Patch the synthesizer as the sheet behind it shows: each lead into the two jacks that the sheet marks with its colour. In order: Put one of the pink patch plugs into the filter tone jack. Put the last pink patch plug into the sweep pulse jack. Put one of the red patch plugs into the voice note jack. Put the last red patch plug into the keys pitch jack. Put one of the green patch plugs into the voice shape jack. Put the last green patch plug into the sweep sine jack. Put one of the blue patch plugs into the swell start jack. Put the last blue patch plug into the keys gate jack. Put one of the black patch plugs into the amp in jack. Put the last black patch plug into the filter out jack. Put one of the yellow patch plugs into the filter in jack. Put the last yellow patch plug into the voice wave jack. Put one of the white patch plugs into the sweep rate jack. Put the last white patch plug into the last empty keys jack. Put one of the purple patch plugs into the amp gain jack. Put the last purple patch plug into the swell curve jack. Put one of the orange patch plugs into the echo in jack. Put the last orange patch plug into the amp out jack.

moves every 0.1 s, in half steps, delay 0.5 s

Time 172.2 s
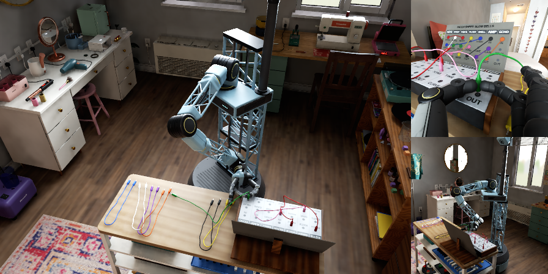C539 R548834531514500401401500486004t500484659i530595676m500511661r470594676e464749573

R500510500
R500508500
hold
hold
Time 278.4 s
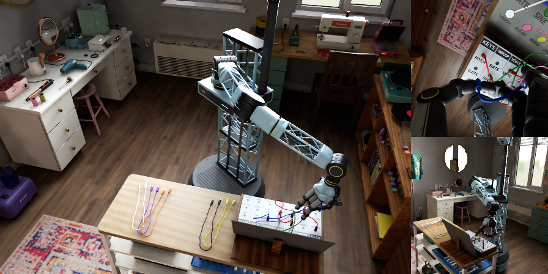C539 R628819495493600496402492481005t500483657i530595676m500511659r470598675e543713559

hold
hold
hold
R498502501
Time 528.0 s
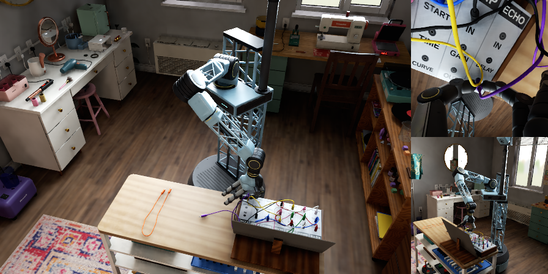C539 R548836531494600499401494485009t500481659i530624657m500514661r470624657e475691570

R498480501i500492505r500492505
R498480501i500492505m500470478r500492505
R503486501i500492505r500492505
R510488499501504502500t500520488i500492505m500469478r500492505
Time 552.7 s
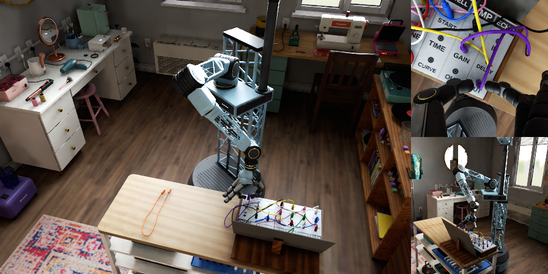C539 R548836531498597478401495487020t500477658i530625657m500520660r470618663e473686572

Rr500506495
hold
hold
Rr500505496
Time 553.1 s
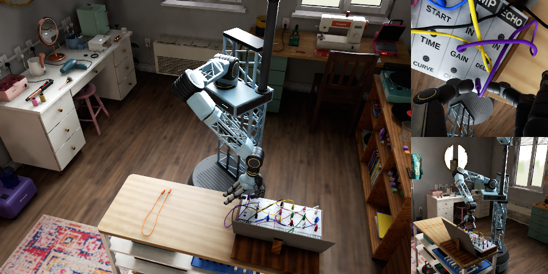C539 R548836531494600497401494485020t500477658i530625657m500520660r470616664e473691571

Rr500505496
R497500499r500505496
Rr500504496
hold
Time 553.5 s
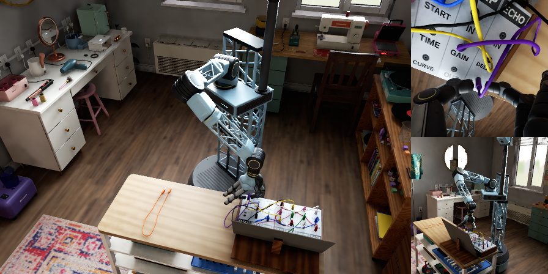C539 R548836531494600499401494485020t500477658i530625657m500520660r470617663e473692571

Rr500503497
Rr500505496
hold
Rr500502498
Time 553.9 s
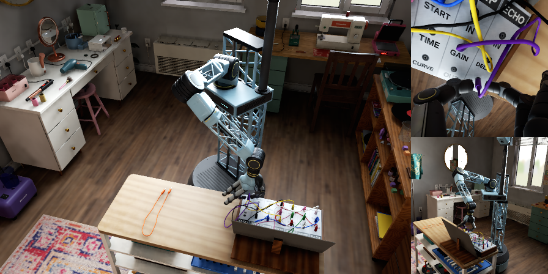C539 R548836531494600499401494485020t500477658i530625657m500520660r470623659e473692571

hold
hold
R503500501t500501500m500499500
Rt500505500m500495500
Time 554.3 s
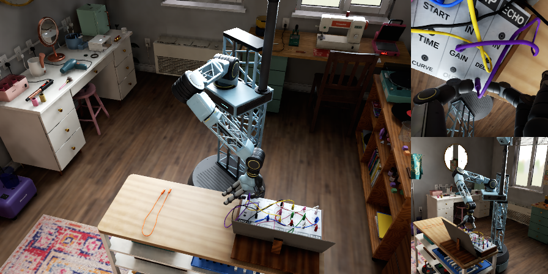C539 R548836531494600499401494485020t500477658i530625657m500520660r470622659e473692571

hold
Rt500505500m500495500
Rt500504500m500495500
Rt500500499m500495500
Rt500501498m500496498
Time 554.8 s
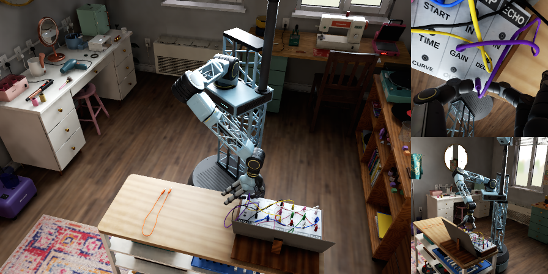C539 R548836531494600499401494485019t500477658i530625657m500520660r470625657e473692571

Rt500509494i500495505m500485490r500495505
R500500500t500517490i500493506m500475482r500493506
Rt500519488i500493506m500472479r500493506
Ri500492506r500492506
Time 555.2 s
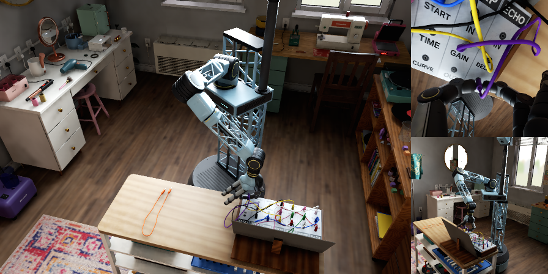C539 R548836531494600499401494485009t500482659i530625657m500515661r470625657e473692571

R498496501t500520488i500492506m500471480r500492506
R498492501i500492506r500492506
R500486500i500492505r500492505
R500482500i500492505m500471478r500492505
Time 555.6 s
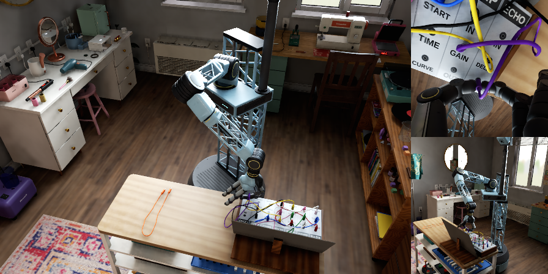C539 R548836531494600499401494485006t500483657i530620661m500512659r470620661e473692571

R498482501
R501486502i500493504r500493504
R508486499501504502500
R516484498501508502500
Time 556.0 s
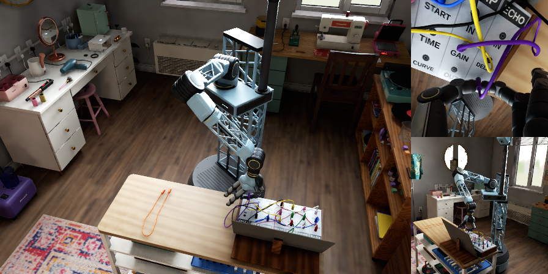C539 R548835531494600499401494485005t500484657i530609669m500512659r470609669e473691571

R526484495500526500500
R530488494497548499500i500498501r500498501
R532490495497562499500
R534490494498566501500
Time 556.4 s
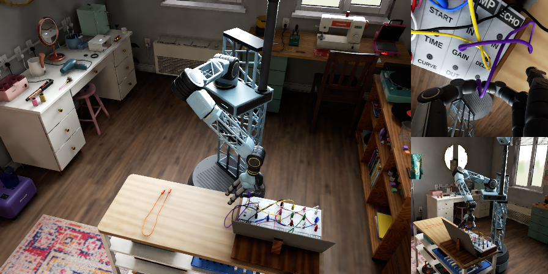C539 R548832531494600499401494486005t500484657i530602673m500512659r470602673e473689572

R532490495498568501500
R535490496497568499500
R533490497497570499500
R532490495498570501500
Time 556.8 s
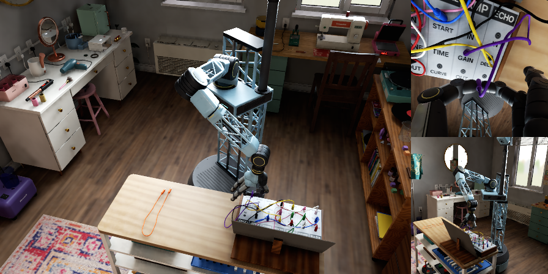C539 R553829530494600500401494511005t500484657i530599675m500512659r470599675e477688570

R534490494498570501500
R536490494500568500500
R534494494500566500500
R530498494499560503500
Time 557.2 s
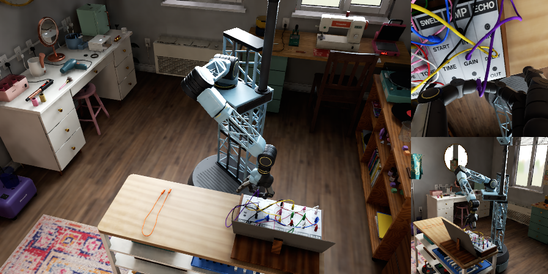C539 R561827529494600502419494558005t500484657i530599675m500512659r470599675e484685569

R524508491499542503500
R523516492500522500500
R518522491499508498500
R517522490
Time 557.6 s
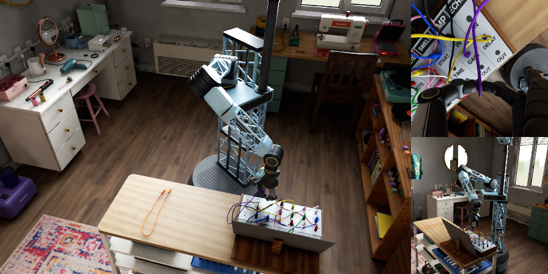C539 R568825527495600504459494591005t500484657i530599675m500512659r470599675e492683567

R513516493500500500500t500520487i500499500m500469478r500499500
R507510495
R504504499i500498500r500498500
Ri500497501r500497501
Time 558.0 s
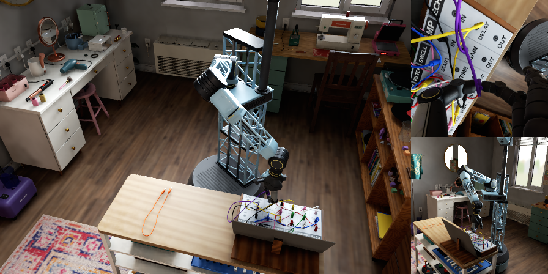C539 R574828526495600505485494599005t500484657i530599675m500512659r470599675e498684565

hold
hold
R500502500
R500506500
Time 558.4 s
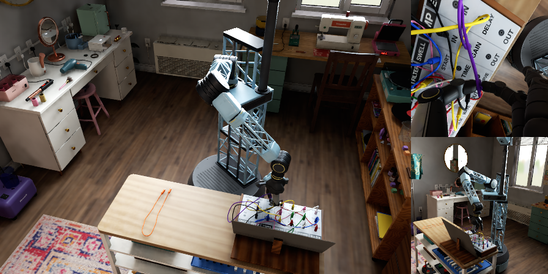C539 R576831524495600505485494599005t500484657i530597675m500512659r470597675e501688563

R500512500
R500514500
R498514501
R498512501
R500508500
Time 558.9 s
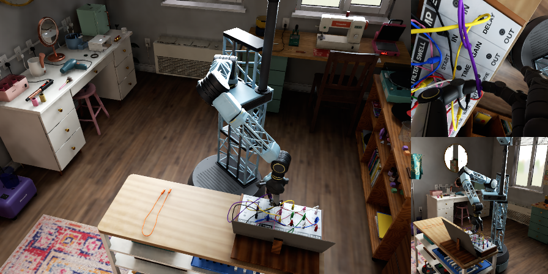C539 R576831524495600505485494599005t500484657i530595676m500512659r470595676e501688563

R501504502
hold
R500502500
R500502500
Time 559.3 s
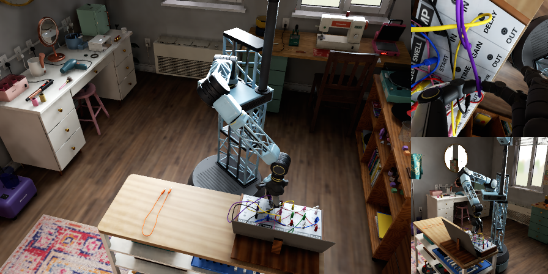C539 R576834524495600505485494599005t500484657i530595676m500512659r470595676e502690563

hold
hold
R500506500
R500512500
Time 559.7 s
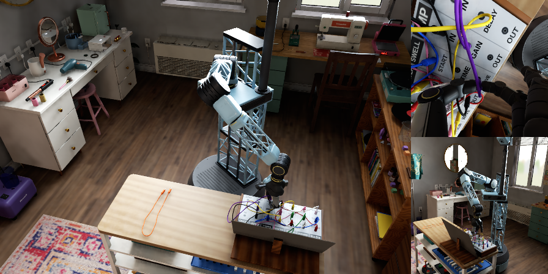C539 R576835524495600505485494599005t500484657i530595676m500512659r470595676e502691563

R500516500
R498518501
R497516499
R499518498
R499524498
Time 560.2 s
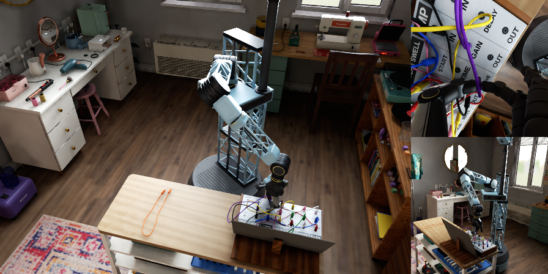C539 R576835524495600505485494599005t500484657i530595676m500512659r470595676e502691562

R500528500
R500524500
R498518501
R498512501502502499500
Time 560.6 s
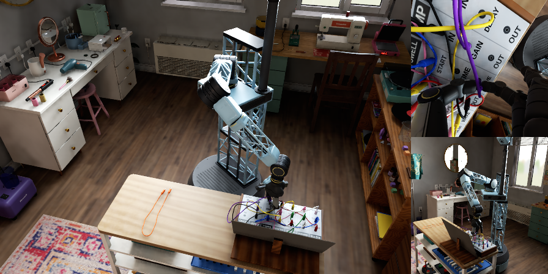C539 R576837524495600505485495599005t500484657i530595676m500513659r470595676e502692562

R498506501
R498502501
R499500503t500519489
Rt500514492i500508496m500477485r500508496
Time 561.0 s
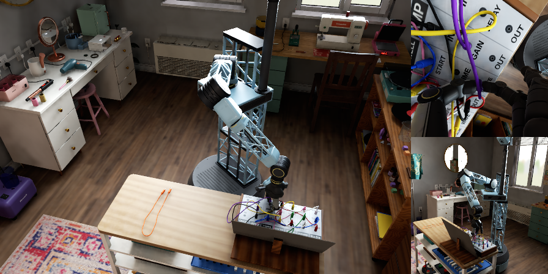C539 R576839524495600505485495599006t500484656i530595676m500513659r470595676e503694562

Rt500502498i500520489m500494496r500520489
Rt500494500i500520488m500506500r500520488
Rt500493501i500516489m500509501r500516489
Rt500494501i500514489m500509501r500514489
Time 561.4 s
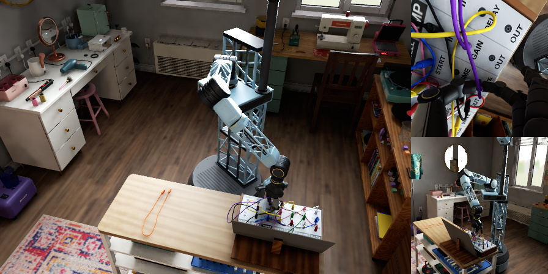C539 R576838524496600505486494599005t500484657i530595676m500513659r470595676e502693562

Rt500495501m500505501
Rt500496501m500501500
Rm500499500
hold
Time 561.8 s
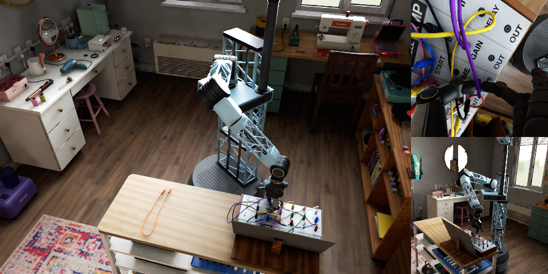C539 R576838524496600505486494599011t500481657i530613666m500515659r470613666e502693562

Rt500499501
hold
Rt500500501
R500498500t500501500
R500490500
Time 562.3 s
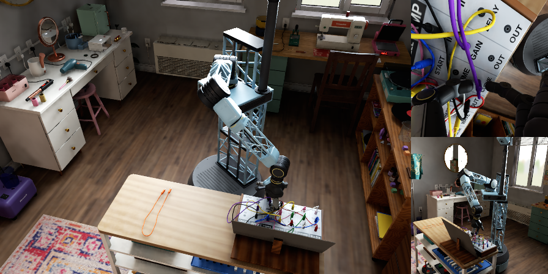C539 R576838524496600505486494599022t500475658i530625657m500521660r470625657e502693562

R498476501t500501500
R498442501
R500410500t500501500
R498388501
R492386503500498500500
R469406507503494501500
R441434515503488501500
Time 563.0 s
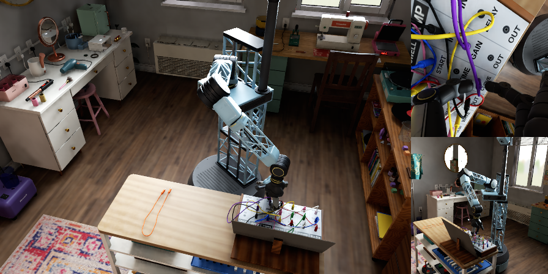C539 R576836524496600505486494599021t500476658i530625657m500521660r470625657e502692562

R409464520504482501500
R387486528504478501500
R377500531504476501500
R377502529504474501500
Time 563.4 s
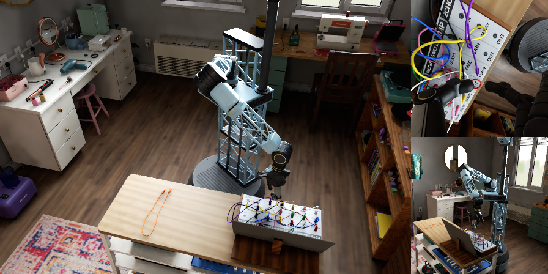C539 R575814524496600505485495599021t500477658i530625657m500521660r470625657e497677568

R377500529504474501500
R375500530505476502500
R375500530505476502500
R377500529505474502500
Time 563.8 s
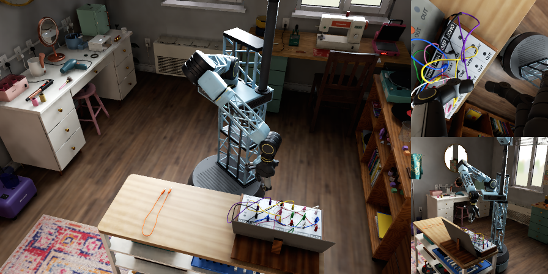C539 R555805529495600506471492595021t500477658i530625657m500521660r470625657e478668579

R377500529505474502500
R377500529503474503500
R379500529503476503500
R377500531503476503500
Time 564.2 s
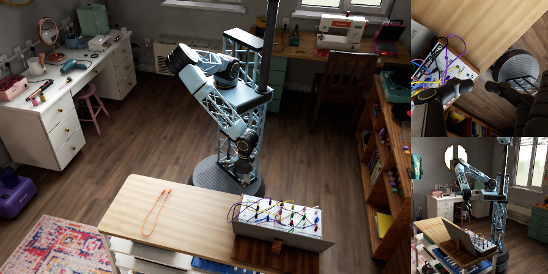C539 R528805536493599508453490588020t500477658i530625657m500521660r470625657e460665590

R377500531503474503500
R377500529503474503500
R379502529503476503500
R382508527503476503500
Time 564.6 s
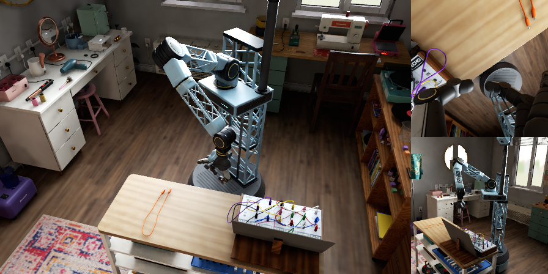C539 R505805541491599509439487578020t500477658i530625657m500521660r470625657e449664600

R394528525503474503500e456520543
R408554522503474503500e458538526
R426584518502476506500e465554504
R440602515502476506500
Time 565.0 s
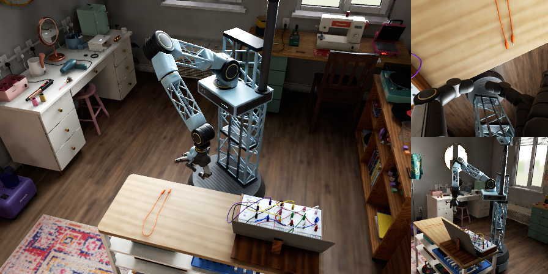C539 R478805548488599509425485565020t500477658i530625657m500521660r470625657e436662614

R450604514501476504500
R455592512501480504500
R469562509499486504500
R484534503499492503500
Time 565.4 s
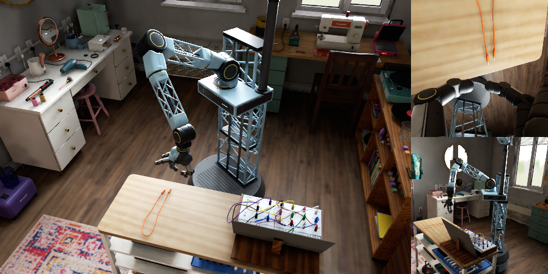C539 R453813554485598509413482547020t500477658i530625657m500521660r470625657e425669624

R496512501
hold
hold
hold
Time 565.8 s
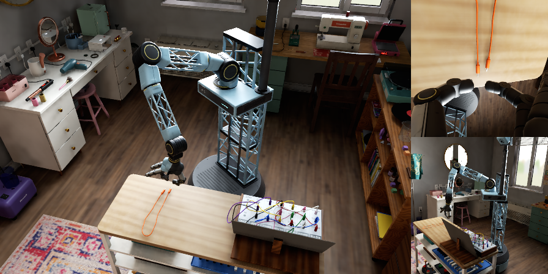C539 R443832556482598508408480533020t500477658i530625657m500521660r470625657e421680622

hold
hold
R503500501
hold
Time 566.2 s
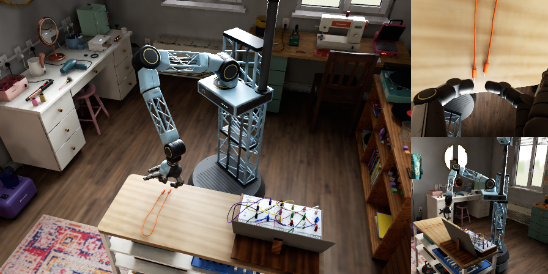C539 R441837557480598507407479530020t500477658i530625657m500521660r470625657e420683621

hold
hold
R500506500
R500516500
R502534499
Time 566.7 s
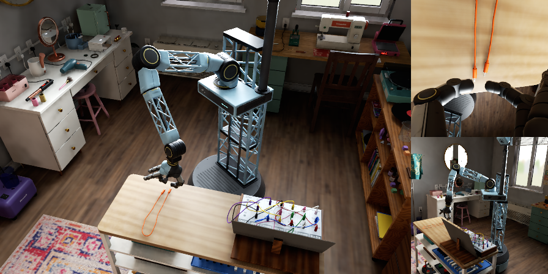C539 R441837557480598507407479530020t500477658i530625657m500521660r470625657e420683621

R503546501500498500500
R500548500
R499542503
R498532501
R500522500
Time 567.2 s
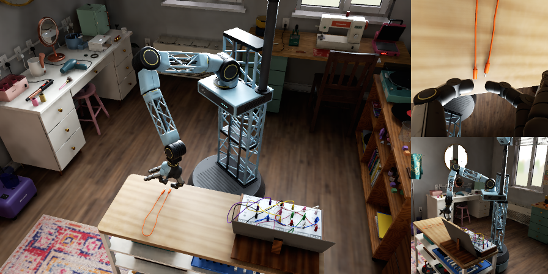C539 R442840557480598507407479530020t500477658i530625657m500521660r470625657e420686620

R500514500
R500508500
hold
R500502500t500501500m500498500
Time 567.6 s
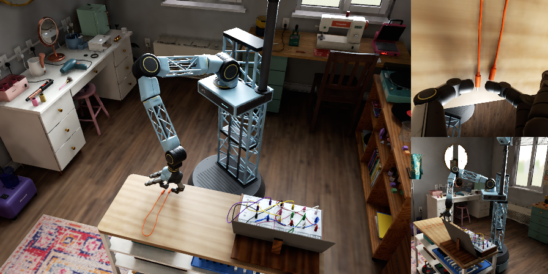C539 R441849557480598507407479529020t500477658i530625657m500521660r470625657e419691617

Rt500505500m500495500
hold
Rm500495500
Rt500504500m500495500
Rm500495500
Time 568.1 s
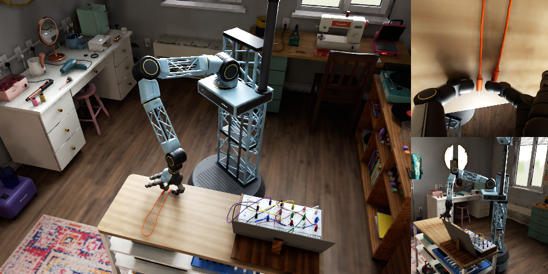C539 R442851557480598506407479529020t500477658i530625657m500521660r470625657e419694616

Rt500504500m500495500
Rt500504500m500501500
Rt500500499m500498499r500499500
Rt500501498i500496504m500494497r500496504
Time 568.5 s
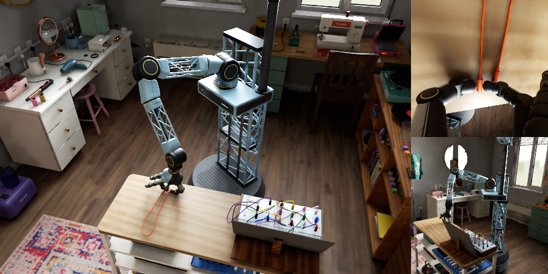C539 R442851557480598506407479529011t500481658i530625657m500516660r470625657e419694616

R500500500i500494505r500493506
R500492500t500502499i500494505
R500480500t500503498i500495504m500494497r500496503e497488510
R500460500t500504498i500494504m500494497r500500499e497474516
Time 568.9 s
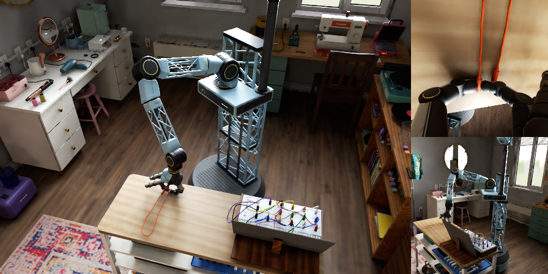C539 R442851557480598506407479529005t500485658i530625657m500513660r470625657e419694616

R500448500t500505498i500493505m500493497r500502498
R501454502t500505497i500493505m500492496r500502499
R501472502t500506497i500492505m500491495r500502498
R498488501
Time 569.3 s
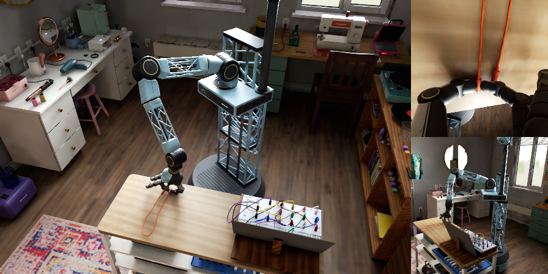C539 R442850557480598506407479529005t500483658i530619662m500511660r470615665e419693617

R500496500t500507496i500494504m500489494r500499501
Ri500495503r500493504
Rt500508496i500494503m500488494
R500498500m500487493r500498501
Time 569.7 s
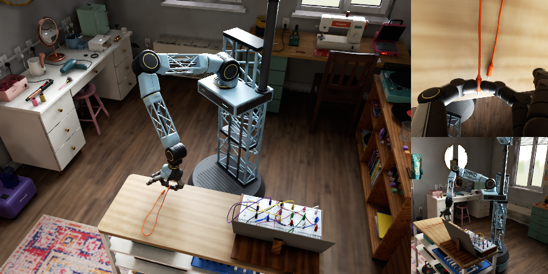C539 R442842557480598506407479529005t500484658i530612667m500511660r470612668e419687619

R500488500496498501500t500509495i500501500m500486492r500507495
R501472502493498505500i500504498r500510493
R503442503483496510500t500510494i500504498m500485491r500509494
R511420500472492516500i500503498e517420534
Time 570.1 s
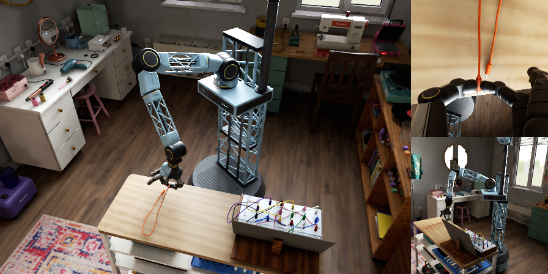C539 R442840557480598506407479529004t500484658i530605671m500511660r470613667e419686620

R533418499466490518500t500511494m500484490e517430530
R557432494464490519500e512458517
R586458484462492518500t500512493i500499500m500482489e505504490
R607484479460492514500e497548463
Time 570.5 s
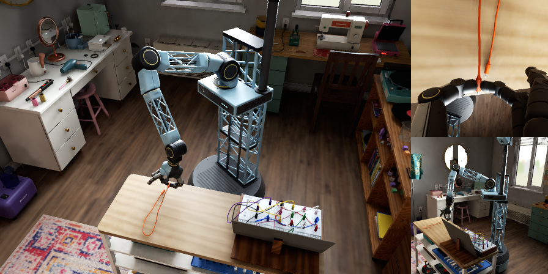C539 R442836557478597502407478529004t500484658i530604672m500511660r470608670e421679622

R622498473459490510500i500498501m500481488r500499500e496580442
R630502471456488507500t500513492m500480487r500499501
R634502471453488506500i500498501
R634502471454486502500t500514491i500498502m500479486r500496503
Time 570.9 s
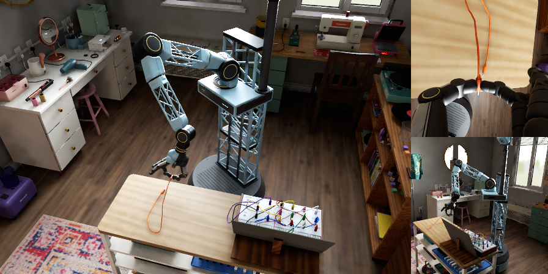C539 R450820555465591477408472529004t500484658i530606670m500511660r470614666e424669626

R634504471453482500500i500498502m500478486r500497502
R630504473453480498500e544626414
R630504473453478493500t500515490i500497501m500477484e552628424
R630506473452476492500t500516490i500498501r500498501e560614425
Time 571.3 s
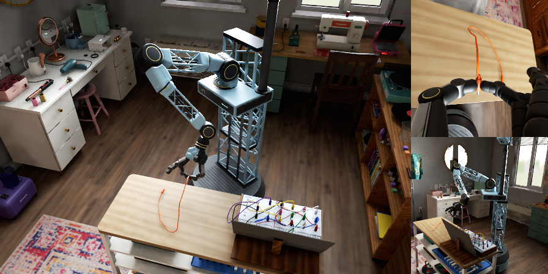C539 R472819550462579452408474530004t500484659i530604671m500511660r470612667e423682616

R630506473454472491500i500498501m500476483r500497502
R630506471454468491500t500516489i500498501m500475483r500496502
R624510473454466491500t500517489i500497501m500475482r500496502
R614514474455466493500
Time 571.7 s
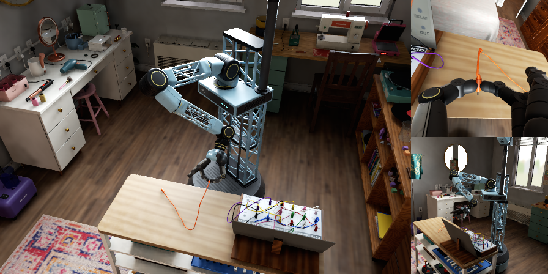C539 R504818542471555422404485524004t500484659i530602673m500511660r470610669e433712594

R584526480462470494500t500518488i500497501m500473481r500495503
R551542488471476496500r500494503
R522550496482484496500
R506554500491492499500
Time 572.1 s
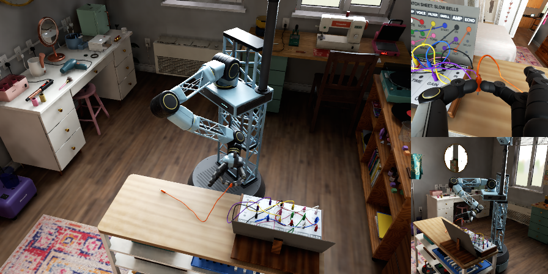C539 R528818536489532406401496510004t500484659i530600674m500511660r470607671e445726583

R500540500i500499501r500497501
R500524500
Rr500497501
hold
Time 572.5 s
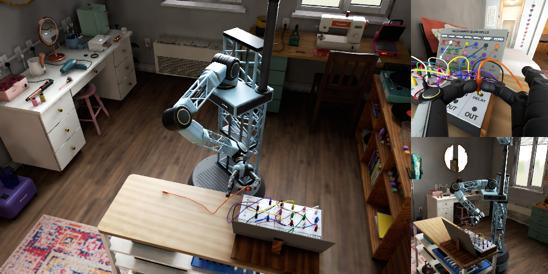C539 R548823531512503401401501488004t500484659i530596675m500511660r470600674e459743575

R498500501
hold
hold
hold
